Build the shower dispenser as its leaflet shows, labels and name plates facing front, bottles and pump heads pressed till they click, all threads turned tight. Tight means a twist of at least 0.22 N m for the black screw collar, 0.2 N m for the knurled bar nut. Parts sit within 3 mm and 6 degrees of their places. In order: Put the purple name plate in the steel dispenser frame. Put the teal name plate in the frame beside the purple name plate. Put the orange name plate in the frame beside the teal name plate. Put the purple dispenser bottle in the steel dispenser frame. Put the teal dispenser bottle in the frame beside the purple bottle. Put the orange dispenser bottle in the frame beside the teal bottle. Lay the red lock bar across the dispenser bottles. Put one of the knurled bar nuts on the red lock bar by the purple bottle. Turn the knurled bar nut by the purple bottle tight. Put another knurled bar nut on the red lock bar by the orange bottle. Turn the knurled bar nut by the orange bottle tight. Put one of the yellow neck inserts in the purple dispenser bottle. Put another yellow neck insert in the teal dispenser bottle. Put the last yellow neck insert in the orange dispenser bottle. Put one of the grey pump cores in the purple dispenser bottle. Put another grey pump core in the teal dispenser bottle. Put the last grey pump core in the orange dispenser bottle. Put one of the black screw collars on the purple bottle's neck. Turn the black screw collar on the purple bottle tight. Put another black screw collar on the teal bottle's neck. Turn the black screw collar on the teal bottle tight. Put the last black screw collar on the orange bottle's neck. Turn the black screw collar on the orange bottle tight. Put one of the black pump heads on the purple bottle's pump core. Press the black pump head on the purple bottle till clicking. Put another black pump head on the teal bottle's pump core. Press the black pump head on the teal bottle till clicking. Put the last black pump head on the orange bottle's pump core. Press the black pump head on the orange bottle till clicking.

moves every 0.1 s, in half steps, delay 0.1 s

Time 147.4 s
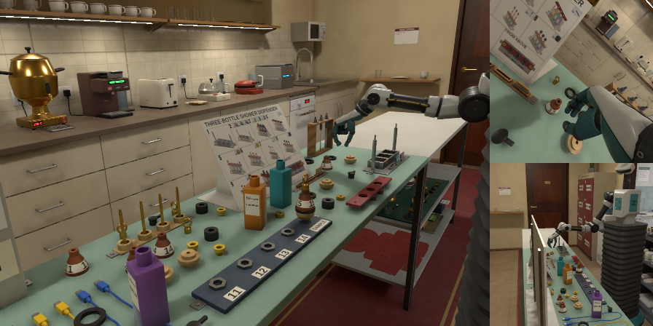C517 R595588594495600500415495553013t515532625i524561625m507561625r490540566l479539560e682545534

R453502459502506500500
R441504449502508500500
R431504438502508502500
R427506435504508501500
R427508435504508501500
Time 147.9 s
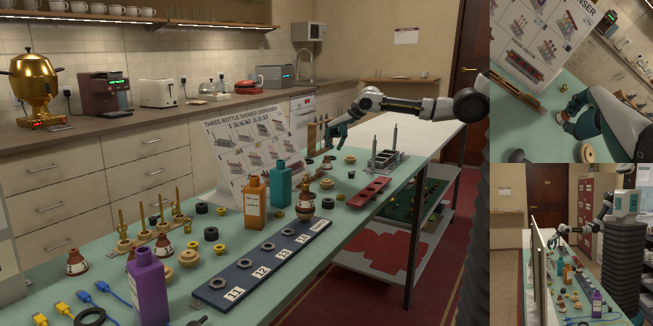C517 R582590583495600501418495557013t515532625i524561625m507561625r490540566l479539560e669543522

R432510440504508501500
R450520455502508500500
R466532467502506500500
R485536482
R494532491
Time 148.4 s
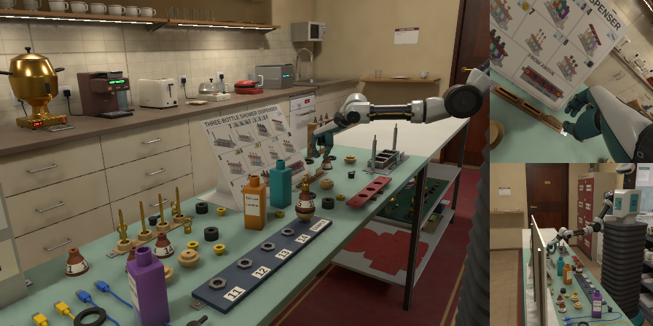C517 R568597571495600504422494562013t515532625i524561625m507561625r490540566l479539560e659538516

R502516498500502502500
R502504500
hold
hold
hold
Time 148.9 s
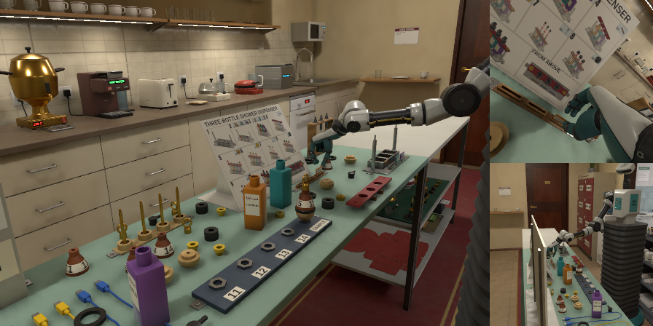C517 R568599571494600504422493562013t515532625i524561625m507561625r490540566l479539560e659538516

hold
hold
R502494498
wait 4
R500496498
hold
hold
R499510496
R497522496
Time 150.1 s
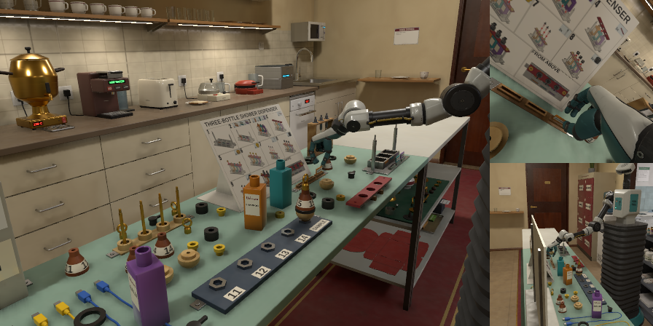C517 R568600571494600504422493562013t515532625i524561625m507561625r490540566l479539560e658538516

R499528496
R500520498
R502512498
hold
hold
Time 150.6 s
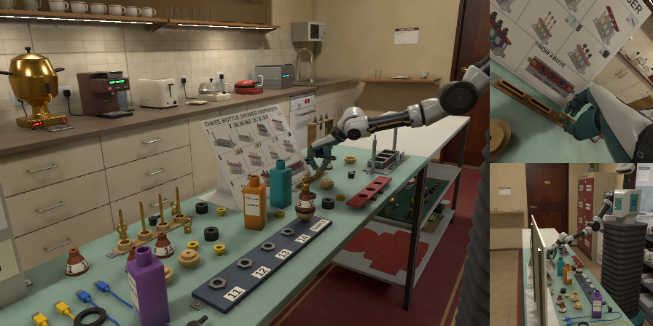C517 R568605571494600504422493562013t515532625i524561625m507561625r490540566l479539560e657537517

hold
Rt500505500i500495500m500495500
hold
Rt500505500i500494500m500495500
Rt500505500i500494500m500495500
Rt500505500i500494500m500495500
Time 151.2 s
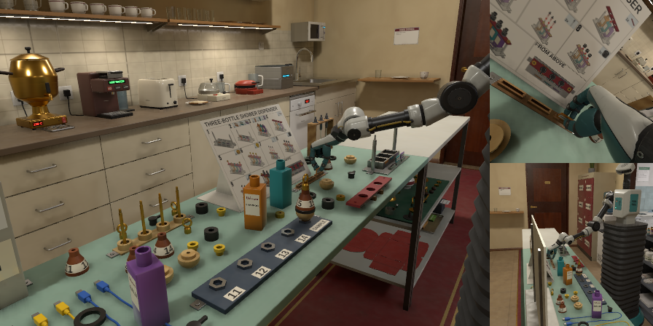C517 R568605571494600504422493562001t515538625i524554626m507555626r490540566l479539560e657537517

Rt500503499i499498499m500499499
Rt501508497i498496498m499498498r500500499l500500499
Rt501514494i498494496m499495496r500500497l500500497
R502486498t502516494
R502466498t502516494i499492496m500494498r500500497l501500497
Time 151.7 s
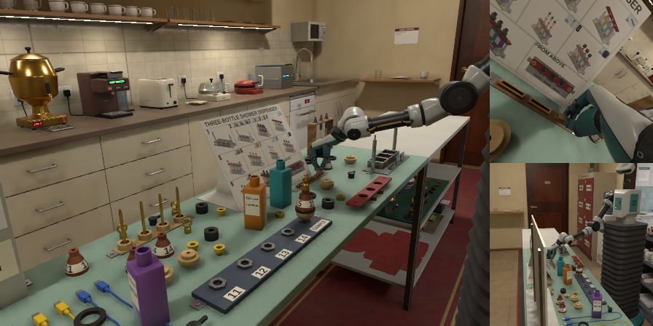C517 R568604571494600504422493563000t515539624i524553626m506554624r490540564l479540557e657537517

R504440497t502515495i498491497m500493498r500500497l501501498
R508420499502500502500r500500497l501501498
R527410504503500504500r500500497l500500498
R554412509503498504500
R577418514503498506500r500501497l500500498
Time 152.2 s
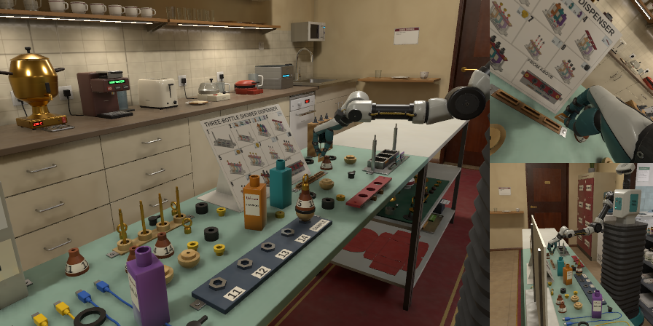C517 R574584573492599506422490562000t515539624i524553626m507554625r490540559l479540554e664542514

R588424516503500506500
R592430517503500508500
R592434517503500508500r499501499l500501498
R598438518503500508500
R602446518503500506500
